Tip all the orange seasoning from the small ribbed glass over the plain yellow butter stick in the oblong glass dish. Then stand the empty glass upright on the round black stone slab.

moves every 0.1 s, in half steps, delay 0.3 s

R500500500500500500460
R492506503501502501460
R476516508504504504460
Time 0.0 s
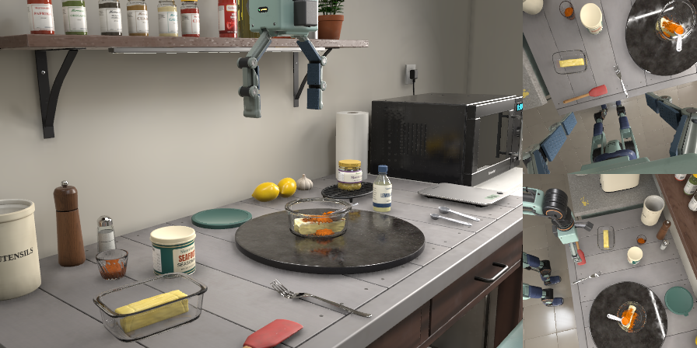C512 R505516461500600500567500574138e554436390

R457530512507508507460
R441540517510512509468
R427546520513514512500
R416552521515514514500
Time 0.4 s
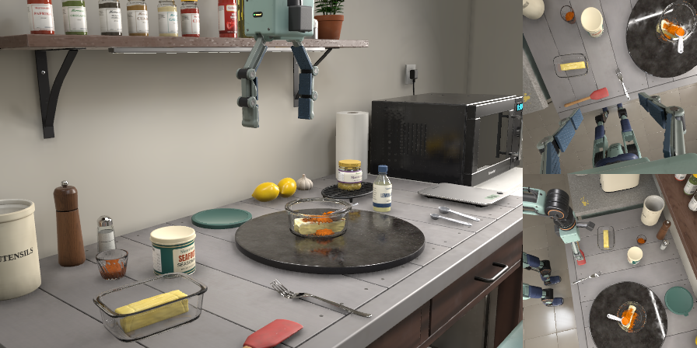C512 R500520463497600503570500571104e553437391

R412554519515514514500
R409554520515514514500
R409554520518516513500
R409554520518516513500
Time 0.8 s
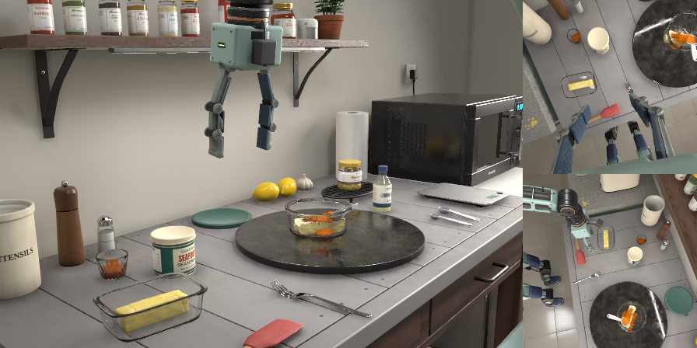C512 R482531467489599513577500563086e546440394

R409554520519516512500
R410552521519516512500
R410554521519516512500
R413554524519516512500
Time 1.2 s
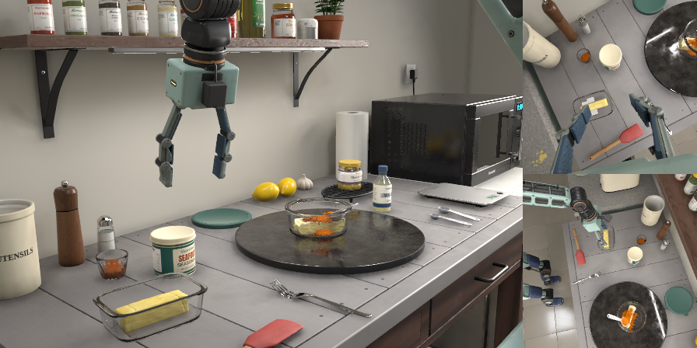C512 R462543471484595527585499553086e534446396

R411556527522516512500
R415558528523516510500
R421560533524518509500
R427562539526520510500
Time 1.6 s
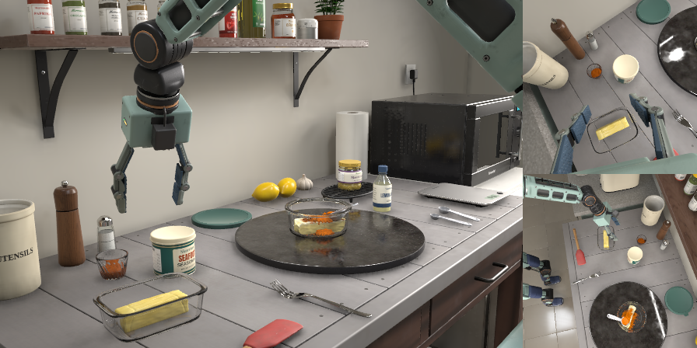C512 R442555477481589542591500542086e517457396

R438560541526520510500
R454552539524518509500
R472536534521514506500
R487524526516510504500
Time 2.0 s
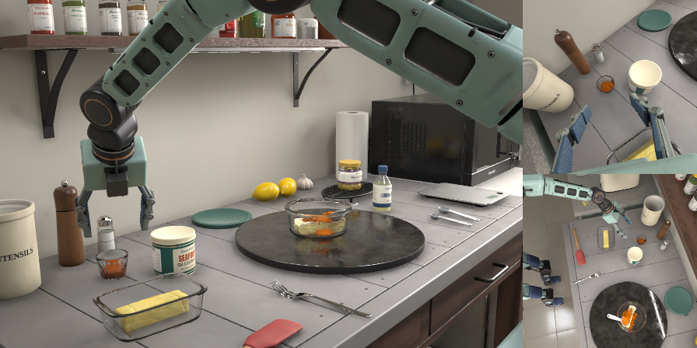C512 R427569484483579559596500528086e499477391

R495512517510506504500
R499504507
hold
hold
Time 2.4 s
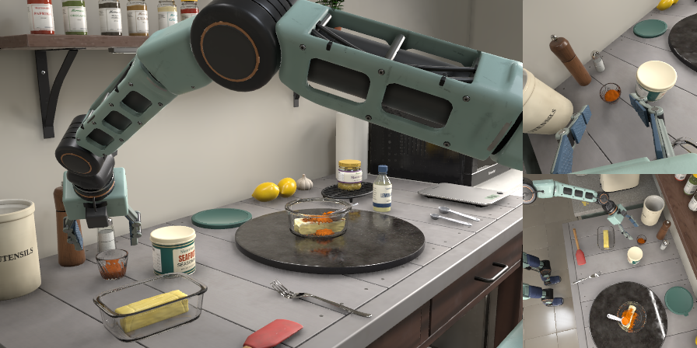C512 R423575490486571569598500520086e492490388

R500502503500500500493
R499510510
R498522523
R496536537
